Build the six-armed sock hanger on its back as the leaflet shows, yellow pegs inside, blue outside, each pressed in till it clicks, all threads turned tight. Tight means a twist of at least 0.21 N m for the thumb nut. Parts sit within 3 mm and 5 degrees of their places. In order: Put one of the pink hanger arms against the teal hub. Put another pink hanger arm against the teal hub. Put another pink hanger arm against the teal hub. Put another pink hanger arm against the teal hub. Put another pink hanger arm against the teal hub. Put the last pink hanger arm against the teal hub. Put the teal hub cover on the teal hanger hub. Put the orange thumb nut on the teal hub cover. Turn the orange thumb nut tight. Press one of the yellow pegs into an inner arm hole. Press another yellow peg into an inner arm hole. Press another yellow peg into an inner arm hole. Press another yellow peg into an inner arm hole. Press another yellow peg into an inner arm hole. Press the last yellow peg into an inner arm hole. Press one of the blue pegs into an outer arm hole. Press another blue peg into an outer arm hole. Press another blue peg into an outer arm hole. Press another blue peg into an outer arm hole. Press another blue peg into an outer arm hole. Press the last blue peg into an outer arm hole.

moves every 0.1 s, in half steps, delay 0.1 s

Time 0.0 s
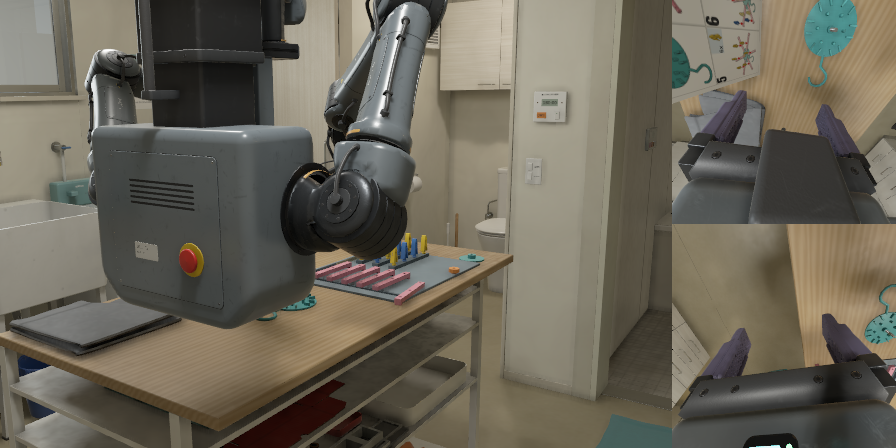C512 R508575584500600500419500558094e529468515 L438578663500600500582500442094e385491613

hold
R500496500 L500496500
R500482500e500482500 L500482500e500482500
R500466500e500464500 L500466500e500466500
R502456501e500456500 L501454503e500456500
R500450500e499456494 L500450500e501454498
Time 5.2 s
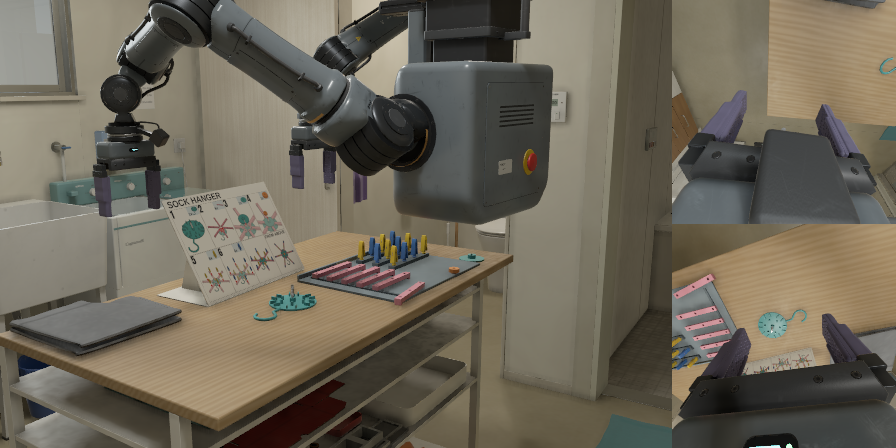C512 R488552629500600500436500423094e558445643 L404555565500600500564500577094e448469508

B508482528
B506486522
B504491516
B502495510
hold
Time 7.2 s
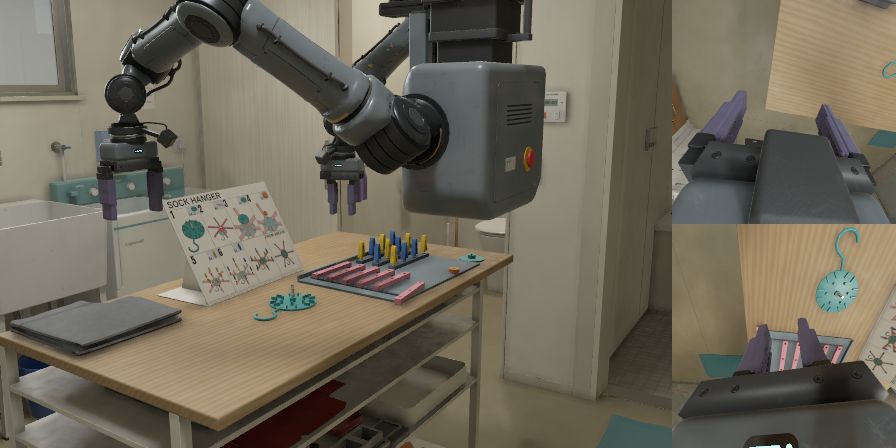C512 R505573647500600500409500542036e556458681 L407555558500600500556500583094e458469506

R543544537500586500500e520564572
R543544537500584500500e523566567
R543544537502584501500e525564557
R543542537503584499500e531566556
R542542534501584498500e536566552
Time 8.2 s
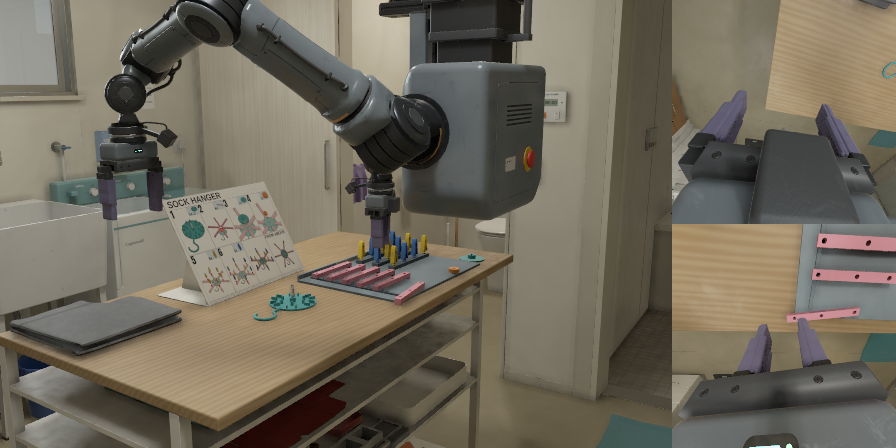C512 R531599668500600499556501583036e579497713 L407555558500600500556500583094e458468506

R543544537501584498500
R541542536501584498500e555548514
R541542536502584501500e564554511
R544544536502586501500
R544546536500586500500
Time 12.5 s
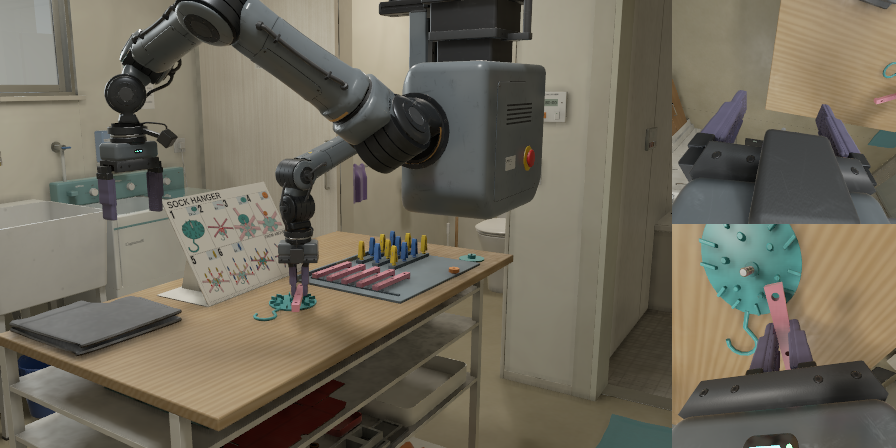C512 R473624649501600500600499498017e527523686 L407555558500600499556501583094e458468506

R482530491501496503500
R497520501
hold
hold
hold
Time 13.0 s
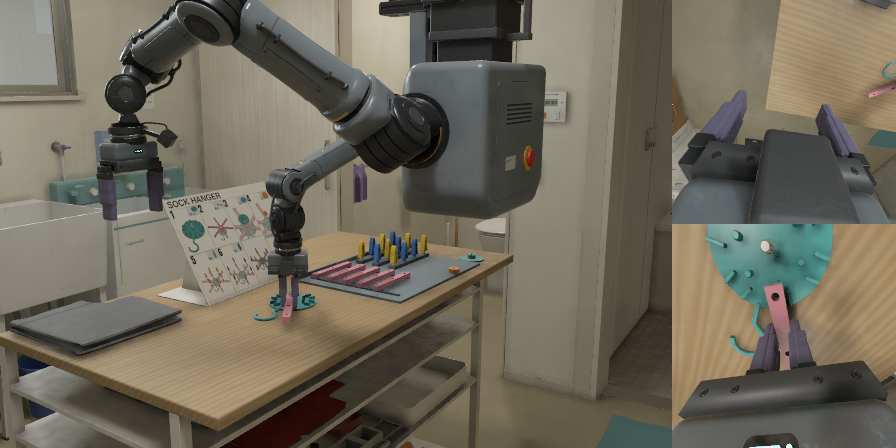C512 R471629648500600500600500500017e525526684 L407555558500600500556500583094e458468506

R503502509
R505504515e503494507
R503510509
R502512501
R500514500
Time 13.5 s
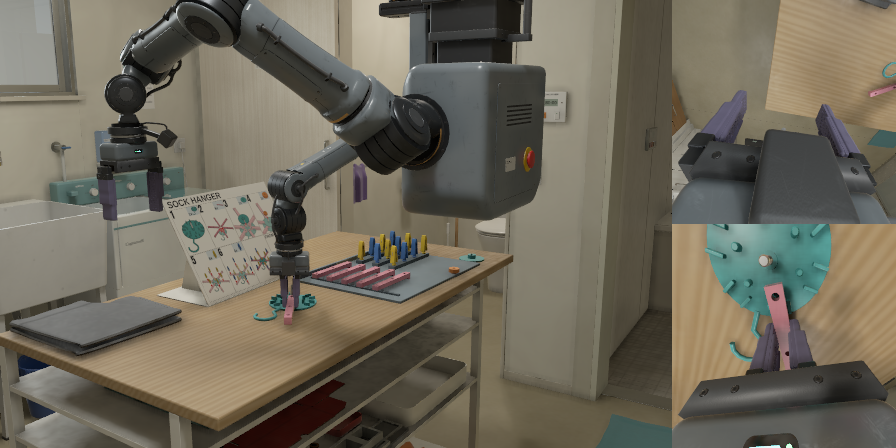C512 R472631650500600500600500500017e526526685 L407555558500600500556500583094e458469506

R500512500
R500508500
R500502500
hold
hold
R500500493
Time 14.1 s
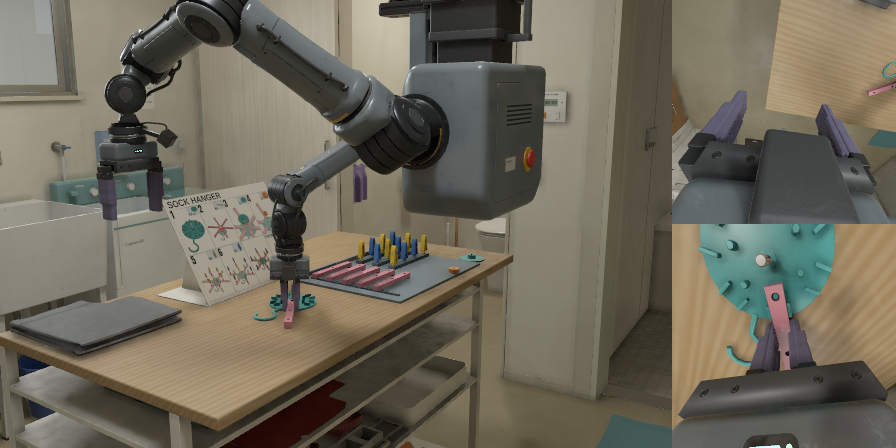C512 R471632650500600500600500500017e526527684 L407555558500600500556500583094e458469506

R501500484
R500500478
R501500477
R501500477
R499500476
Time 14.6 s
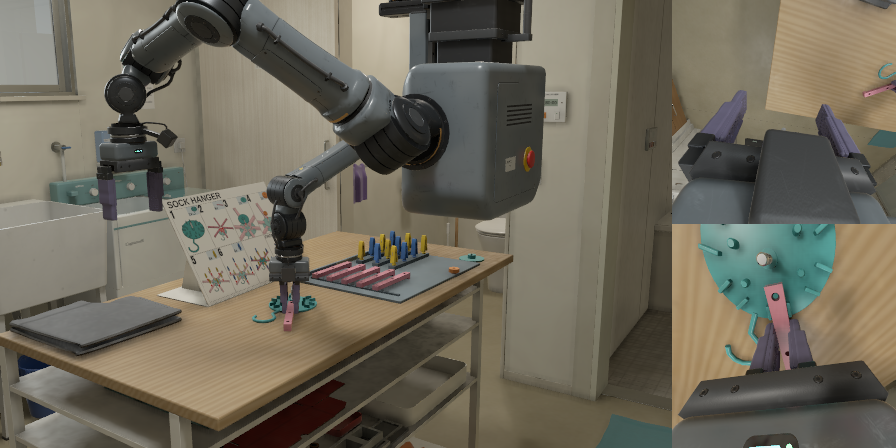C512 R472632645500600500600500500017e525528682 L407555558500600500556500583094e458469506

R499500476
R501500477
R501500477
R501500477
R501500477
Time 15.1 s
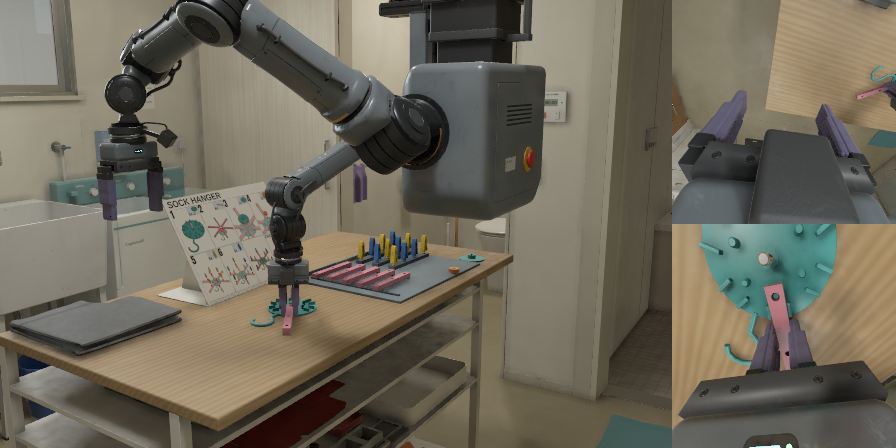C512 R471632638500600500600500500017e522529679 L407555558500600500556500583094e458469506

R501500477
R500500478
R499500483
R499500490
hold
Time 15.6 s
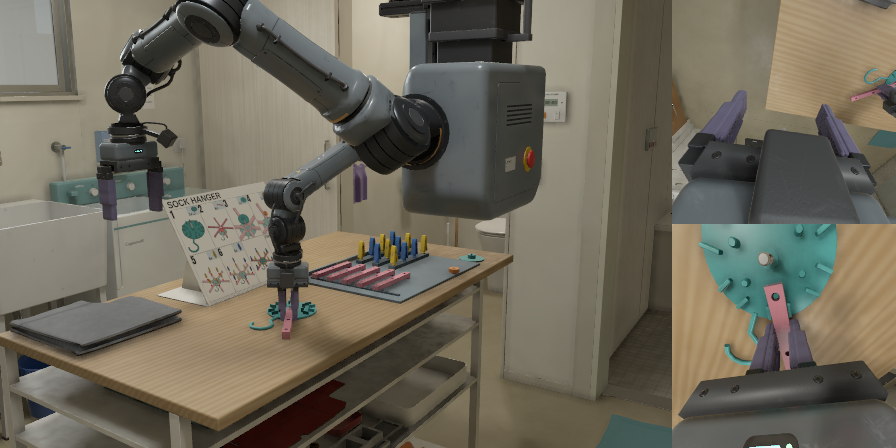C512 R471632633500600500600500500017e521530676 L407555558500600500556500583094e458469506

hold
R497500501500504500500
R497500501500508500513
hold
hold
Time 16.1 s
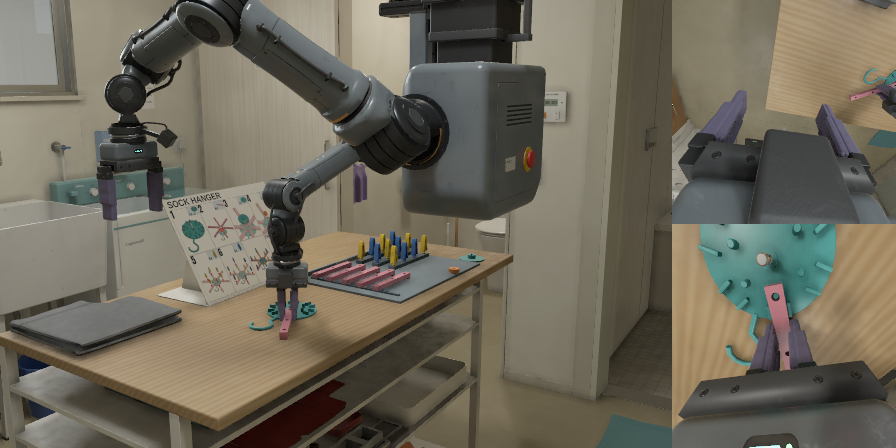C512 R471632633500600500600500496017e520530676 L407555558500600500556500583094e458469506

hold
hold
hold
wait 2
R500486500
R499468504500498500500
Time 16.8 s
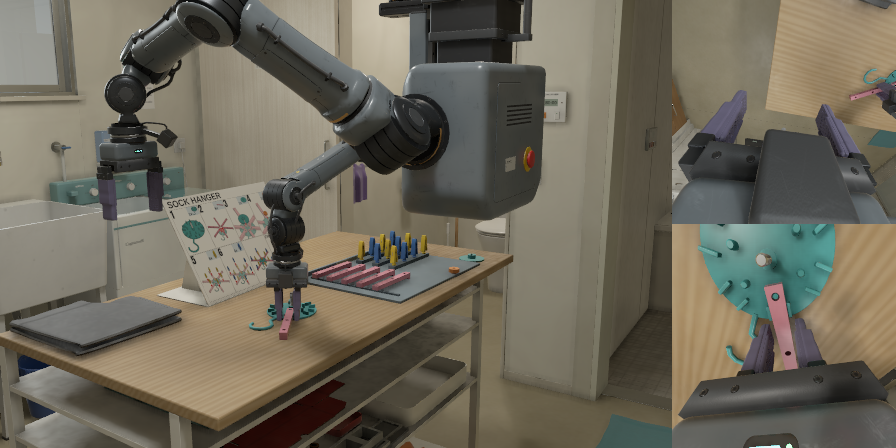C512 R471632633500600500600500496030e521529676 L407555558500600500556500583094e458469506

R504446524500484500500
R509434544498466499506e520440539
R515444572498446499500
R519464591501432498500
R523484601501426498500
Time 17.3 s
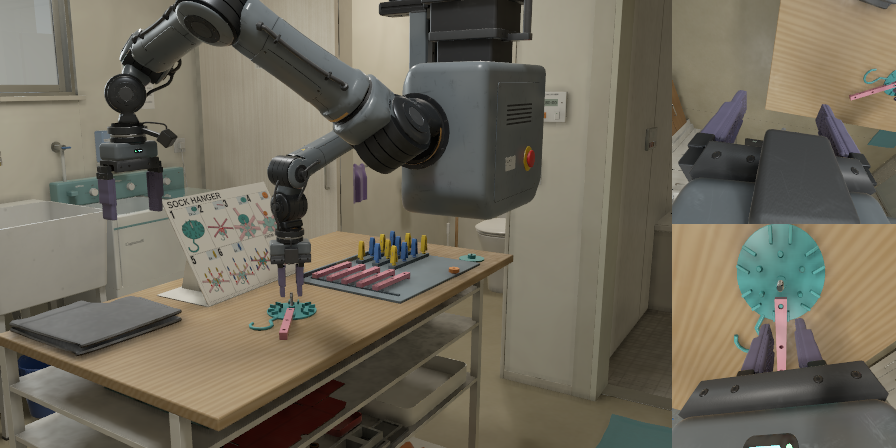C512 R474618645500600500596500528030e528516687 L407555558500600500556500583094e458468506

R522492602500422500500
R522498602500420500500
R522502602500420500500e543470537
R521504604500422500500e538470530
R521502604500422500500e537476527
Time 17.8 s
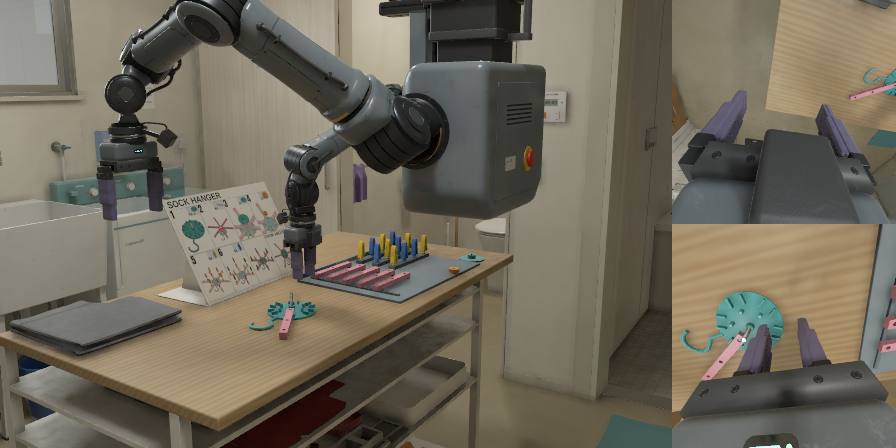C512 R480617674500600500551500586036e540507698 L407555558500600500556500583094e458468506

R522502602500420500500e543498533
R522502602500420500500e545514534
R523504603500420500500e544520531
R523504603500420500500e541524529
R522502602500422500500e532520521
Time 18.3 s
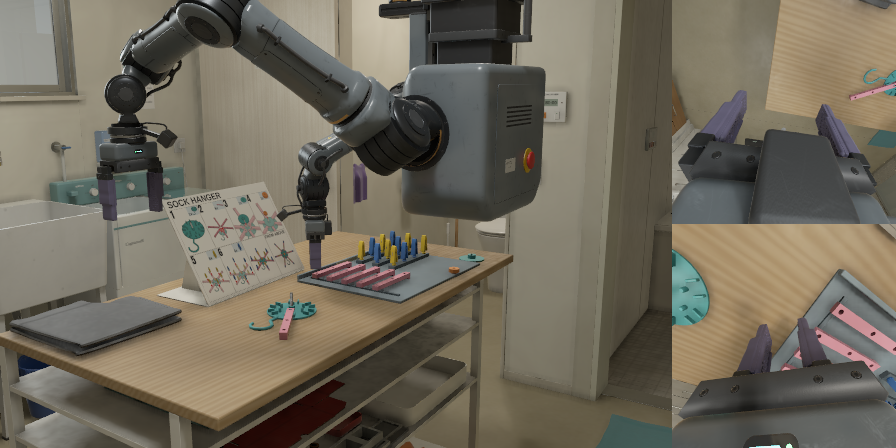C512 R487618702500600500477500597036e552510707 L407555558500600500556500583094e458469506

R520506601500422500500e527520517
R523520593500428500500e515526510
R517530580502438501500e505526503
R510536547502462501500e500530500
R504532517500486500500e494526498
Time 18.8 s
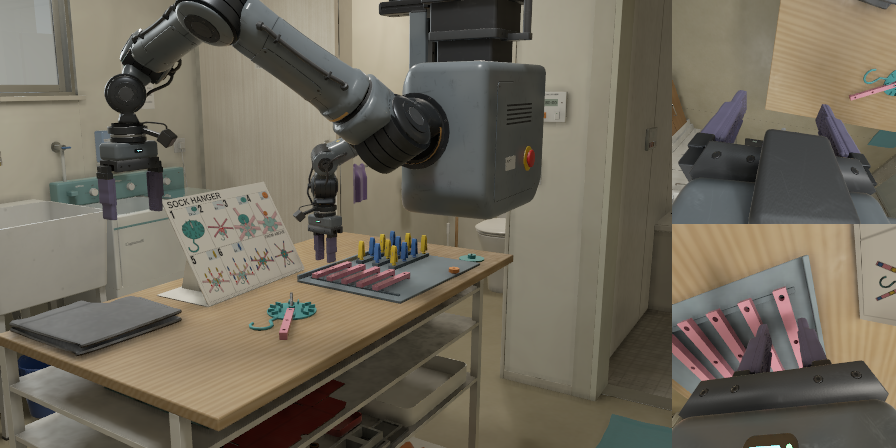C512 R493623727500600500423500564036e555517709 L407555558500600500556500583094e458468506

R498518503500496500500e494516498
hold
hold
hold
R501510498
